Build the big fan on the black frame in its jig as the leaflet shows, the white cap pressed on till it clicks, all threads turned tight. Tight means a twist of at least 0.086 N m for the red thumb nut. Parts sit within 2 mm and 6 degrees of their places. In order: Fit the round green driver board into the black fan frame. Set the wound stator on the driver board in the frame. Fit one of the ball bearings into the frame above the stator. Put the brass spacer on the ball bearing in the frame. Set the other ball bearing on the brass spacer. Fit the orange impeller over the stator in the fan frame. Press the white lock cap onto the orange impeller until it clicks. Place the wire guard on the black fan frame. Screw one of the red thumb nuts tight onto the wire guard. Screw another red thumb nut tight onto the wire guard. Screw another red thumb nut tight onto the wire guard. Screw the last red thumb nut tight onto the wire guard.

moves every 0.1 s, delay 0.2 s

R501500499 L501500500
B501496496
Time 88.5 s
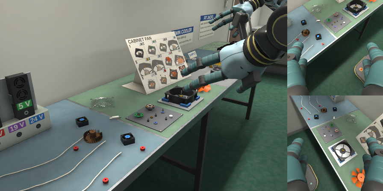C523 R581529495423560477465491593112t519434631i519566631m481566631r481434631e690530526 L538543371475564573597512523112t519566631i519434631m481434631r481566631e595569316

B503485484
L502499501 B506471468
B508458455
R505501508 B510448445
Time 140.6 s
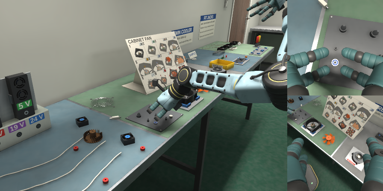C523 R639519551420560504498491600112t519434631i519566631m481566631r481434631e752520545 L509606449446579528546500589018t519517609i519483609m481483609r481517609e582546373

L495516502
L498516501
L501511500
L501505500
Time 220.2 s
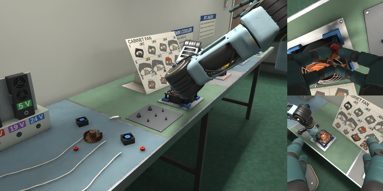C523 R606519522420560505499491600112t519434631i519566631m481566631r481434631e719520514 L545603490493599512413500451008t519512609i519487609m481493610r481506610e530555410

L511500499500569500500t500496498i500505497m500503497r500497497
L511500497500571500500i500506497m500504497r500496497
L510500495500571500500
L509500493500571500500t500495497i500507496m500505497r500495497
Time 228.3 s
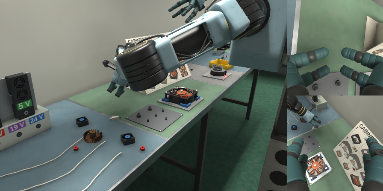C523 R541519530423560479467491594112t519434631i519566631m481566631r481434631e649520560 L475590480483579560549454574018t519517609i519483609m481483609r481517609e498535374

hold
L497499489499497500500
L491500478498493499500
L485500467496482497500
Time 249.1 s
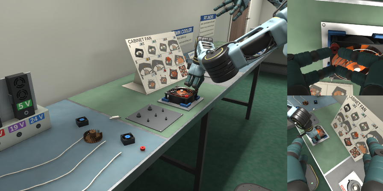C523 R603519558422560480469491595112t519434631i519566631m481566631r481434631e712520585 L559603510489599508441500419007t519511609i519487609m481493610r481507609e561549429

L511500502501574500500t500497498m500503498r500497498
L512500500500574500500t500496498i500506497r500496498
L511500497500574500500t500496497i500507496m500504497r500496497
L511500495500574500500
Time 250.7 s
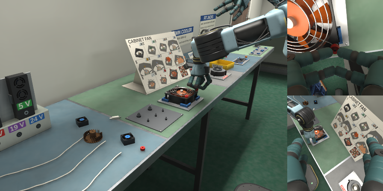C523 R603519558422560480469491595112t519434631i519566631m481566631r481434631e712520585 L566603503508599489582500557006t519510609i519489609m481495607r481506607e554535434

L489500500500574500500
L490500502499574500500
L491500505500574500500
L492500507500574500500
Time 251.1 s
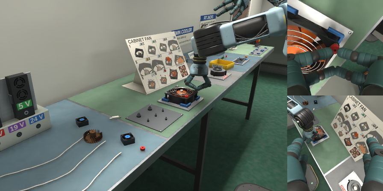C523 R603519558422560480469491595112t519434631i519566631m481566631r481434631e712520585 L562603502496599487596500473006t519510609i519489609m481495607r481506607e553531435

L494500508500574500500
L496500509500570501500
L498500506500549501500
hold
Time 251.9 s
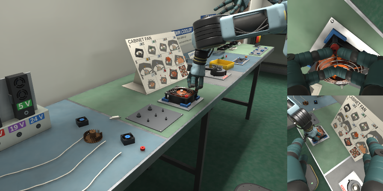C523 R603519558422560480469491595112t519434631i519566631m481566631r481434631e712520585 L559603507486599501498500400006t519510609i519489609m481495607r481506607e551526435

Lt500499499i500502499m500501499r500499499
L500500499500499500500t500501500i500499500m500499500r500501500
L500500499500498500500t500503500i500496500m500497500r500503500
L500500498500494500500t500505500i500495500m500496500r500504500
L501500495500474500500i500497500
L503499491500452500500t500502500m500494501r500505501
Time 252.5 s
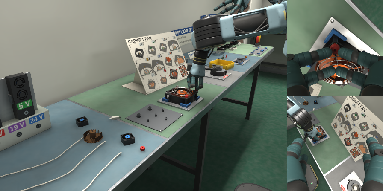C523 R603519558422560480469491595112t519434631i519566631m481566631r481434631e712520585 L559603507486599500499500400009t519512609i519487609m481492608r481508607e551526435

L505499490500435500500
L507499489500429500500m500496501r500504501
L508500491500427500500e503508503
L510500493500427500500
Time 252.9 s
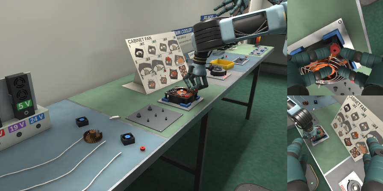C523 R603519558422560480469491595112t519434631i519566631m481566631r481434631e712520585 L559603504489599493553500415014t519515609i519485609m481487609r481513608e552528435

L511500495500427500500
L512500498500427500500
L512500500500427500500
L511500502500427500500
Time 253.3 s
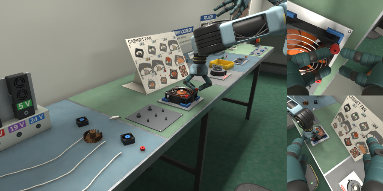C523 R603519558422560480469491595112t519434631i519566631m481566631r481434631e712519585 L563603502499599487599500486014t519515609i519485609m481486609r481515609e553531435

L510499505500427500500
L509499507500427500500
L506499509500427500500
L504500509500427500500
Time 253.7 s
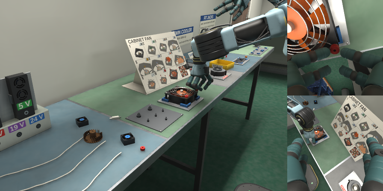C523 R603519558422560480469491595112t519434631i519566631m481566631r481434631e712519585 L567603504509599490574500567014t519515609i519485609m481486609r481515609e554535434

L502500509500427499500
L500500510500427499500
L497500510500428500500
L495500509500428500500
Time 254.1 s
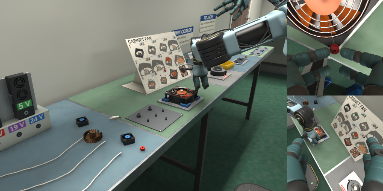C523 R603519558422560480469491595112t519434631i519566631m481566631r481434631e712519585 L568603507514599501495500600014t519515609i519485609m481486609r481515609e555538431

L493499507500427500500
L492499505500427500500
L490499503500427500500
L489500501500427500500
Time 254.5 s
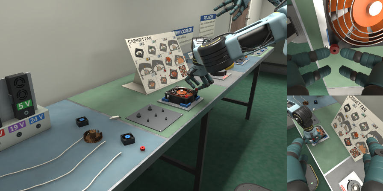C523 R603519558422560480469491595112t519434631i519566631m481566631r481434631e712519585 L566603511509599511420500561014t519515609i519485609m481486609r481515609e556542429

L489500499500427500500e504509500
L490500497501427500500e505509501
L491500494500427500500
L492499493500431500500
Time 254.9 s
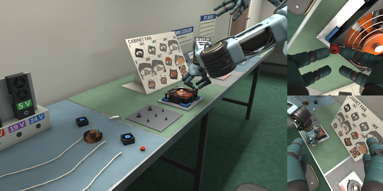C523 R603519558422560480469491595112t519434631i519566631m481566631r481434631e712519585 L562603511497599513403500478014t519515609i519485609m481486609r481515609e558545428

L495500494500451500500
L498500496500474501500
hold
hold
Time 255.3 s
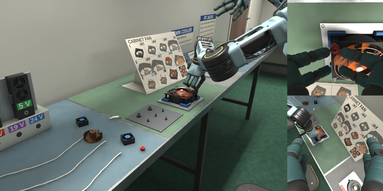C523 R603519558422560480469491595112t519434631i519566631m481566631r481434631e712519585 L559603510489599508442501419014t519515609i519485609m481486609r481515609e560549429

hold
L500499499500500500500t500495500i500505500m500505500r500496500
L500499499500499500500
L500499499500498500500t500495500m500505500r500496500
Lt500495500i500499500m500505500r500496500
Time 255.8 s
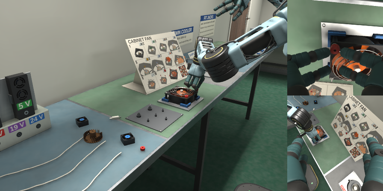C523 R603519558422560480469491595112t519434631i519566631m481566631r481434631e712519585 L559603509488599507445500416012t519514609i519486609m481486609r481514609e561549429

L500500498501498500500t500501500i500499500m500505500r500496500
L501500499501502500500m500505500r500496500
L503500502500523500500r500496500
L506500505500547500500t500498499i500501499m500501499r500499499
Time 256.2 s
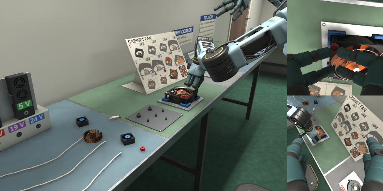C523 R603519558422560480469491595112t519434631i519566631m481566631r481434631e712519585 L559603509488599507447500415006t519509609i519487609m481493609r481509609e561549429

L508500505500565500500t500495498i500505497m500504496r500496497
L510500504500572500500t500493496i500508495m500507493r500493494
L511500502500573500500i500509494m500508493r500492493
L512500500500574500500t500494496r500493494
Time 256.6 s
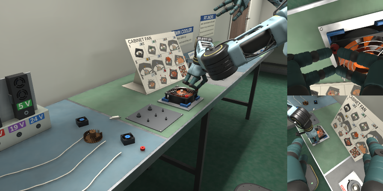C523 R603519558422560480469491595112t519434631i519566631m481566631r481434631e712519585 L561603511493599512416500446006t519510608i519488608m481494609r481507609e559547428

L512500497501574500500r500493495
L511500495501574500500
L510500492501574500500
L508500490500574500500
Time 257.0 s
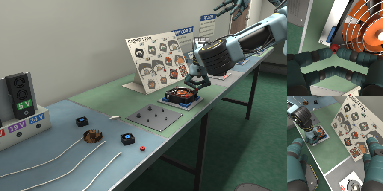C523 R603519558422560480469491595112t519434631i519566631m481566631r481434631e712519585 L565603512505599513405500531005t519510608i519488608m481495607r481506607e557543428

L506500489500574500500
L504500488500574500500
L501500487501574500500
L499500487500574500500
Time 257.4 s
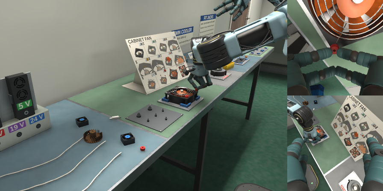C523 R603519558422560480469491595112t519434631i519566631m481566631r481434631e712519585 L568603509513599505464500593005t519510608i519488608m481495607r481506607e556540430

L496500488500574500500
L494500489500574500500
L492500491500573500500
L490500492500573500500
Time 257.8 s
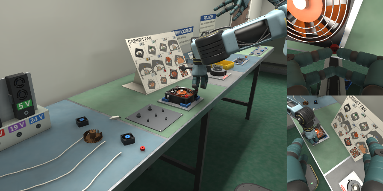C523 R603519558422560480469491595112t519434631i519566631m481566631r481434631e712519585 L568603505512599493550500587005t519510608i519488608m481495607r481506607e554537433

L489500495500574500500
L489500497500574500500
L489500500500574500500
L489500503500574500500
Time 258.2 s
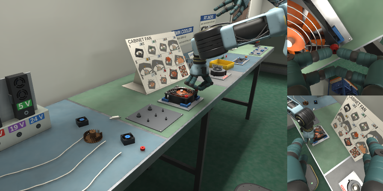C523 R603519558422560480469491595112t519434631i519566631m481566631r481434631e712519585 L565603502502599487599500517005t519510609i519488608m481495607r481506607e553533435

L491499505500574500500
L492499507500574500500
L494499508500573501500
L496499509500569501500
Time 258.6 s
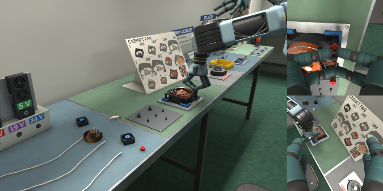C523 R603519558422560480469491595112t519434631i519566631m481566631r481434631e712519585 L561603503491599490575500434005t519510609i519488608m481495607r481506607e552529435

L498499506500549501500
L499500503500526500500
hold
hold
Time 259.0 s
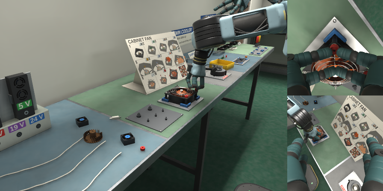C523 R603519558422560480469491595112t519434631i519566631m481566631r481434631e712519585 L559603507486599500505500400005t519510609i519488608m481495607r481506607e551526435

hold
L500499499500499500500t500495497i500507495m500506496r500495496
L500499499500498500500t500498499i500503499m500502499r500498499
Lt500501500i500499500m500499500r500501500
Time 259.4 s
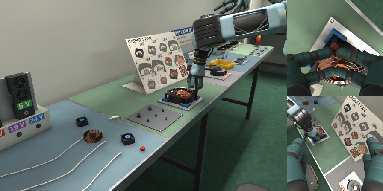C523 R603519558422560480469491595112t519434631i519566631m481566631r481434631e712519585 L559603507486599501497500400005t519510609i519488608m481495607r481506607e551526435

L501500498500494500500t500504500i500496500m500497500r500503500
L502500495500474500500t500505500i500495500m500495500r500504500
L503500491500451500500i500498500m500492500r500506500
L505500489500435500500r500505501
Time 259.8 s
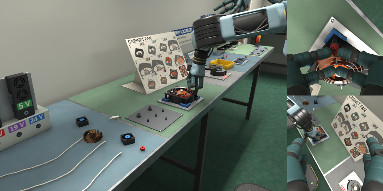C523 R603519558422560480469491595112t519434631i519566631m481566631r481434631e712519585 L559603507486599500502500400009t519512609i519486609m481493608r481509608e551526435

L507499490500429500500m500495501r500504501
L508499491500427500500
L510500493500427500500
L511500495500426500500
